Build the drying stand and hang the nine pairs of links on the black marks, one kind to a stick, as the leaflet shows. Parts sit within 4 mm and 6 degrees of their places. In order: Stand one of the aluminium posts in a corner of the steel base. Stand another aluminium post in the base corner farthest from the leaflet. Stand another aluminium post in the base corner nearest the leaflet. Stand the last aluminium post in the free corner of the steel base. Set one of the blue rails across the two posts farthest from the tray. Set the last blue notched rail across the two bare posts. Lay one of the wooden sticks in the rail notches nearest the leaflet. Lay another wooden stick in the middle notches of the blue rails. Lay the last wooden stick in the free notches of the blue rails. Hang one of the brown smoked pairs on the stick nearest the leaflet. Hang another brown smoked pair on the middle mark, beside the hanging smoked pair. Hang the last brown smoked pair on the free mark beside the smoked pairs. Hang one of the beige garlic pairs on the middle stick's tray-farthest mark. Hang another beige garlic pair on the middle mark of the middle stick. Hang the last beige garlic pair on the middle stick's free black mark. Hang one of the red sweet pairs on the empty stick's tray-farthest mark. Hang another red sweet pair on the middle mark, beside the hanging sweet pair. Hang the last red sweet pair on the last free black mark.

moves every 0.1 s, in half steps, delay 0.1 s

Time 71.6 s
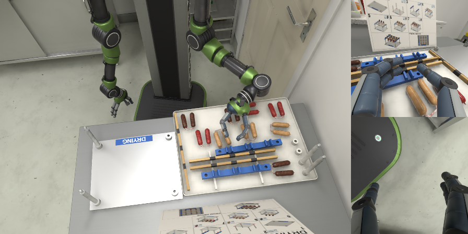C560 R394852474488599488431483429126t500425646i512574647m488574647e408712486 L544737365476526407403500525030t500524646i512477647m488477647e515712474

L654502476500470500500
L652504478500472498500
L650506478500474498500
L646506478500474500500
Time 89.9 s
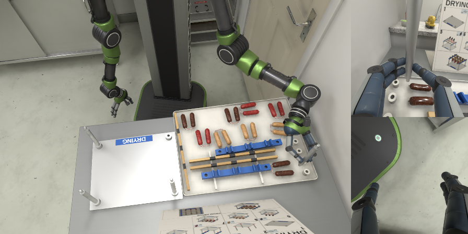C560 R394852474488599488431483429126t500425646i512574647m488574647e408712486 L596730338510527404401500490011t500513645i512486646m488486646e543706450

L356484547498502500500
L356490548498510502500
L356494548498520502500
L358496547498532500500
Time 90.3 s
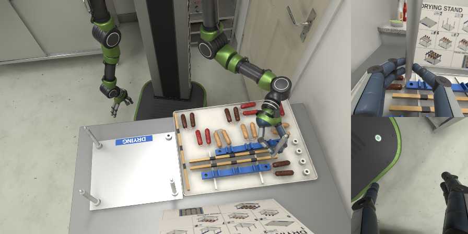C560 R394852474488599488431483429126t500425646i512574647m488574647e408712486 L571727346509526404400500490011t500513645i512486646m488486646e525712464

L360498547498540500500
L362500547498546500500
L362504547498552500500
L362506545498554500500
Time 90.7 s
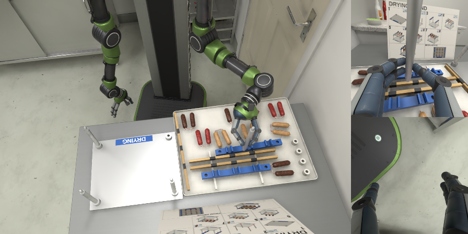C560 R394852474488599488431483429126t500425646i512574647m488574647e408712486 L549726353493526404400500507011t500513645i512486646m488486646e517712473

L362508545500556500500
L360508545500558500500
L360510545500558500500
L362512543500556500500
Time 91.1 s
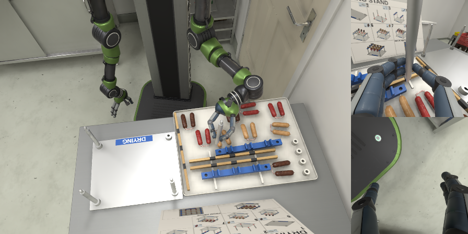C560 R394852474488599488431483429126t500425646i512574647m488574647e408712486 L522728361460526412409500541011t500513645i512486646m488486646e515712477

L362516543500554500500
L368516541500548502500
L378518539500542502500
L396518535500534502500
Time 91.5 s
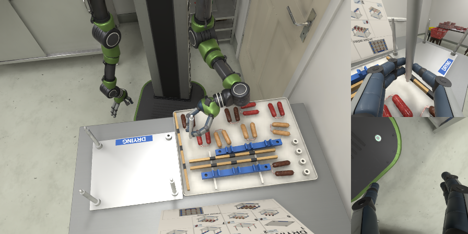C560 R394852474488599488431483429126t500425646i512574647m488574647e408712486 L497730369435526428426501567011t500513645i512486646m488486646e516712478

L412520529500526500500
L432520523500520500500
L452520516500514500500
L472516510
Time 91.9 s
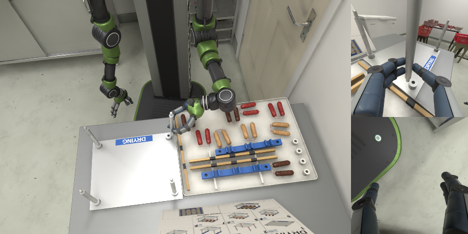C560 R394852474488599488431483429126t500425646i512574647m488574647e408712486 L482733374425526439437500578011t500513645i512486646m488486646e517712478

hold
hold
hold
hold
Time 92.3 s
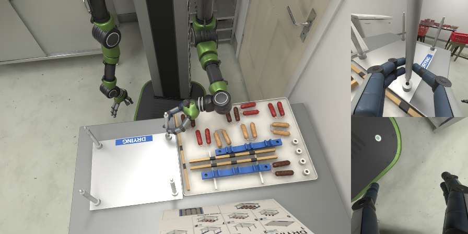C560 R394852474488599488431483429126t500425646i512574647m488574647e408712486 L477736375422526443441500581011t500513645i512486646m488486646e518712478

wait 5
Lt500488495m500510496
hold
hold
hold
L500502502
L500506502498502496500
L500510504498502494500
L500510504
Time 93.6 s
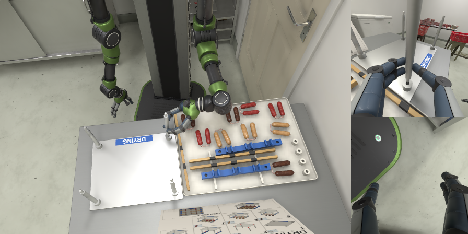C560 R394852474488599488431483429126t500425646i512574647m488574647e408712486 L477736375422526443441500581011t500513645i512486646m488486646e518712478

L500510502
L500508502
L500508502
L500506502
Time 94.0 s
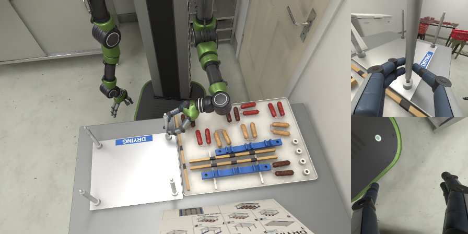C560 R394852474488599488431483429126t500425646i512574647m488574647e408712486 L477738376422527443442502581011t500513645i512486646m488486646e518712477

L500506502
L500506502
L500506502
L500508502
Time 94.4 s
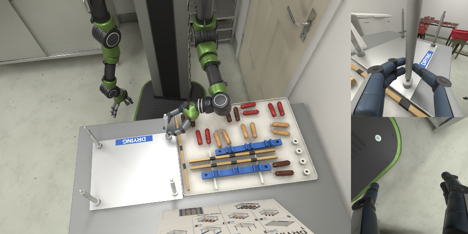C560 R394852474488599488431483429126t500425646i512574647m488574647e408712486 L477740376422527443442502581011t500513645i512486646m488486646e518712477

L500510500
L502512500
L502512502
L502514502
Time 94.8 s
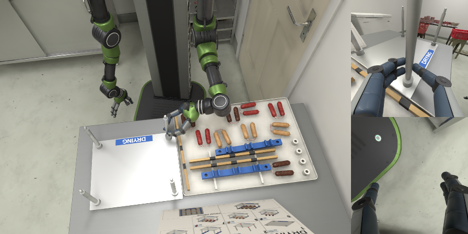C560 R394852474488599488431483429126t500425646i512574647m488574647e408712486 L477742376422527443442502581011t500513645i512486646m488486646e518712477

L500512502
L500508502
L500498502
hold
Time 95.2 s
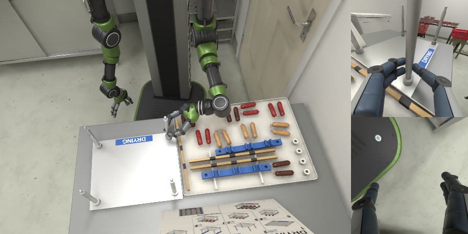C560 R394852474488599488431483429126t500425646i512574647m488574647e408712486 L477743376422527443442502581011t500513645i512486646m488486646e518712477

hold
hold
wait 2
Lt500489496
Lt500495498i500505498m500505498
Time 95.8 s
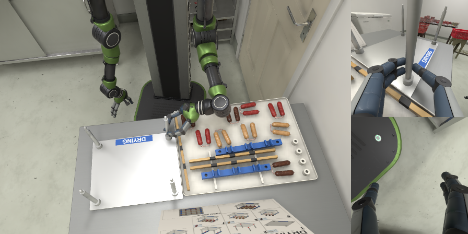C560 R394852474488599488431483429126t500425646i512574647m488574647e408712486 L477743376422527443442502581011t500513645i512486646m488486646e518712477

Lt500501500i500499500m500499500
Lt500502500i500498500m500498500
Lt500502500i500497500m500497500
Lt500503500i500496500m500496500
Lt500509500i500492500m500492500
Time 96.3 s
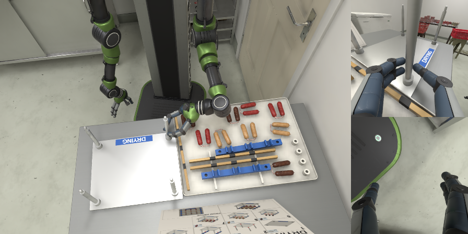C560 R394852474488599488431483429126t500425646i512574647m488574647e408712486 L477743376422527443442502581016t500516645i512483646m488483646e518712477

Lt500509500
hold
hold
hold
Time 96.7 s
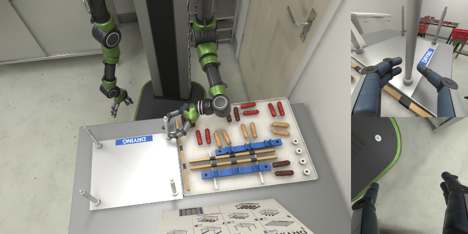C560 R394852474488599488431483429126t500425646i512574647m488574647e408712486 L477743376422527443442502581032t500525646i512476647m488476646e518712477

L512494510
L528488522
L554470529500496494500
L580450531498492488500
L606442519490484478500
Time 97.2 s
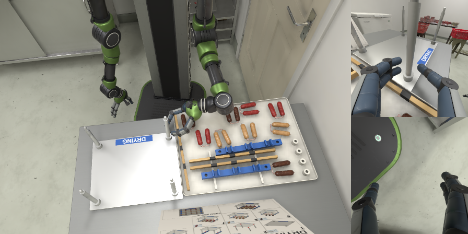C560 R394852474488599488431483429126t500425646i512574647m488574647e408712486 L481741378423528443441503581033t500525646i512476647m488476646e517712479

L626448503480474468500
L632462479470474456500
L628474455463482442500
L611486433461500432500
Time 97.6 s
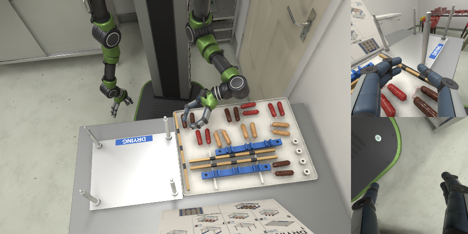C560 R394852474488599488431483429126t500425646i512574647m488574647e408712486 L498733380433533433435516574033t500525646i512476647m488476646e513711483

L595496415463514426500
L577504411467526426500
L565510417473532426500
L557514431479538426500
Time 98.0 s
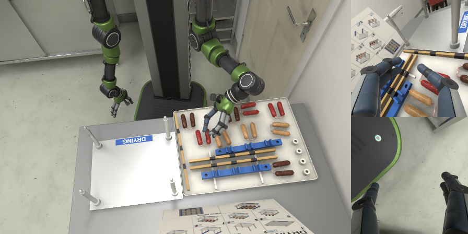C560 R394852474488599488431483429126t500425646i512574647m488574647e408712486 L519732366447541426454560566033t500525646i512476647m488476646e518712472

L555518441485542428500
L556518451491548430500
L556520459497550432500
L558520465503552432500
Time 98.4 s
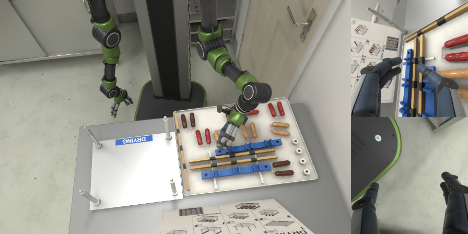C560 R394852474488599488431483429126t500425646i512574647m488574647e408712486 L529735355450556434500577564033t500525646i512475647m488476646e524711458

L560518471509554434500
L564514475517554438500
L568512479523554440500
L572508481531554444500
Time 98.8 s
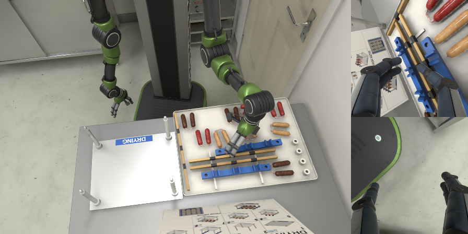C560 R394852474488599488431483429126t500425646i512574647m488574647e408712486 L540739350457576452549565559033t500525646i512475647m488476646e528708445

L576502483537554448500
L578492491545554452500
L578480501552552453500
L574468521554552457500
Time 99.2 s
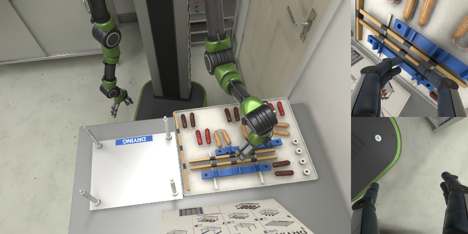C560 R394852474488599488431483429126t500425646i512574647m488574647e408712486 L553741347473594482582533547033t500525646i512475647m488476646e530702430

L572456543556552465500
L582462545546554476500
L598478531526558490500
L614498507502564498500
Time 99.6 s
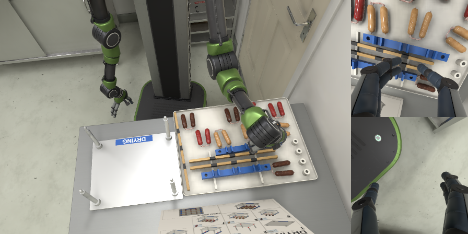C560 R394852473488599488431483429126t500425646i512574647m488574647e408712486 L565736352492599514596504527033t500525646i512475647m488476646e532697421

L624512483482570502500
L622518469472570502500
L620522461468566504500
L606522463470556504500
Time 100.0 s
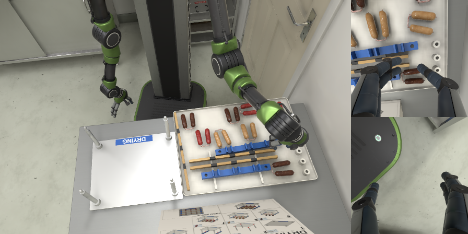C560 R394852474488599488431483429126t500425646i512574647m488574647e408712486 L587736352501599516599502483033t500525646i512475647m488476646e538698424

L592524467474544506500
L570524475480532504500
L548522481484522504500
L526516490490514502500
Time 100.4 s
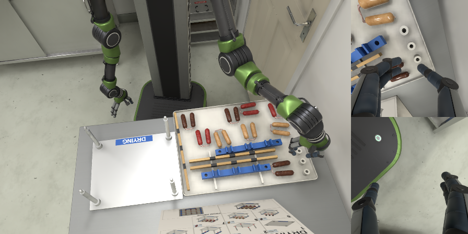C560 R394852474488599488431483429126t500425646i512574647m488574647e408712486 L604740345500600502590501455033t500525646i512475647m488476646e545696426

L512508496
hold
hold
hold
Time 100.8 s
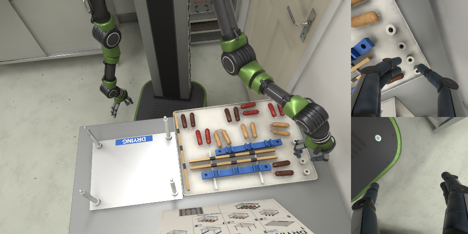C560 R394852474488599488431483429126t500425646i512574647m488574647e408712486 L608743344499600498587500450033t500525646i512475647m488476646e547696426

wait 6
L496496502
hold
hold
hold
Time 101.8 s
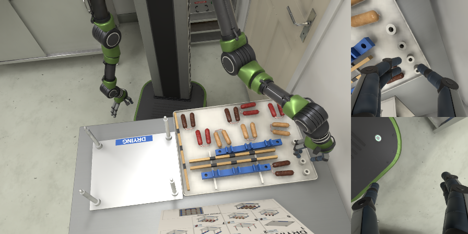C560 R394852474488599488431483429126t500425646i512574647m488574647e408712486 L607743344499600498587500450033t500525646i512475647m488476646e547696426

L498502502
L498520500498500502500
L498538498
L498548498
L500548498
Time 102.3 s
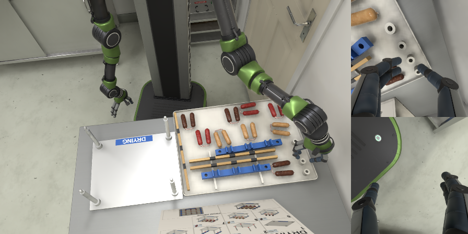C560 R394852474488599488431483429126t500425646i512574647m488574647e408712486 L607746343498600497587500450033t500525646i512475647m488476646e547696427

L498538500
L498528502
L498514502
hold
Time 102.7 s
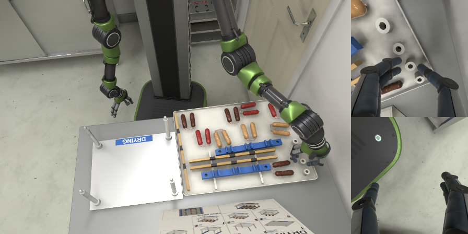C560 R394852474488599488431483429126t500425646i512574647m488574647e408712486 L607753343498600497587500450033t500525646i512475647m488476646e547696426

hold
hold
Lt500496500i500504500m500504500
Lt500495500i500505500m500505500
Lt500495500i500505500
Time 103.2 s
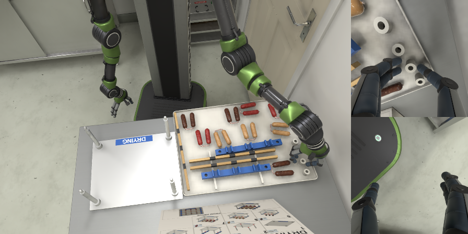C560 R394852474488599488431483429126t500425646i512574647m488574647e408712486 L607754343498600497587500450030t500523645i512477647m488477646e547696426

Lt500495500i500505500m500505500
Lt500499500i500505500m500505500
Lt500501500i500505500m500505500
Lt500501500i500505500m500505500
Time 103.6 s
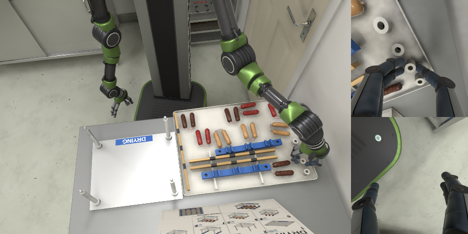C560 R394852474488599488431483429126t500425646i512574647m488574647e408712486 L607754343498600497587500450021t500521646i512483647m488483647e547696426

L498498502i500505500m500505500
Li500505500m500505500
Li500505500m500505500
Li500505500m500505500
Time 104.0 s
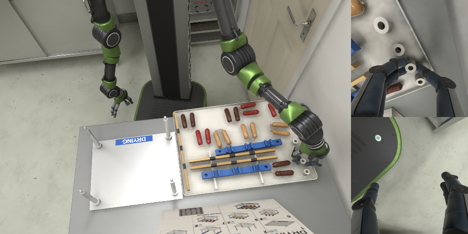C560 R394852474488599488431483429126t500425646i512574647m488574647e408712486 L607754343498600497587500450016t500522646i512488647m488489647e547696426

Li500500499m500505500
Lm500506500
Lt500495498i500505498m500503498
Lt500488496i500511497m500507496
Lt500485495i500513496m500509495
Lt500486495
L508498498i500512495
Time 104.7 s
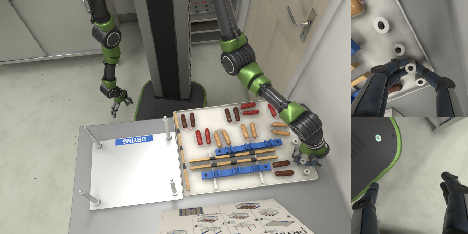C560 R394852474488599488431483429126t500425646i512574647m488574647e408712486 L607754343498600497587500450011t500519645i512490647m488493646e547696426

L514496492m500509496
L524496486t500486495i500514494m500510495
L530496482t500486495i500517493m500513494
L532496482t500484493i500518492m500515493
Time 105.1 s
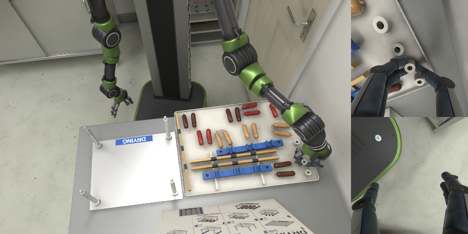C560 R394852474488599488431483429126t500425646i512574647m488574647e408712486 L609754342498600497587501450011t500518645i512489647m488492646e548695425

L534496482i500519492
L534496482
L534496482
L534496482
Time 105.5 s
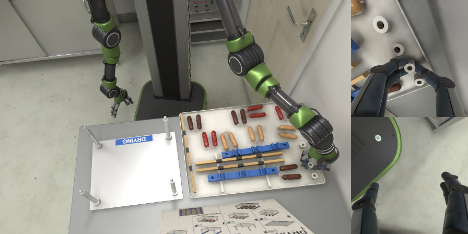C560 R394852474488599488431483429126t500425646i512574647m488574647e408712486 L615754338497600497587501450010t500517644i512489647m488492646e552690420

L532496482
L530496484
L526496486
hold
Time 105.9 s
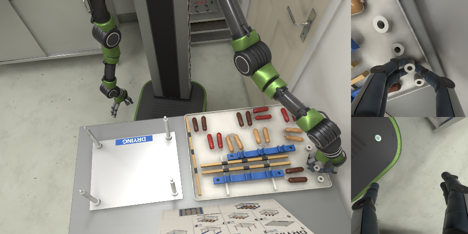C560 R394852474488599488431483429126t500425646i512574647m488574647e408712486 L619754335497600497587501450010t500517644i512489647m488492646e557685416

L510496496
hold
hold
hold
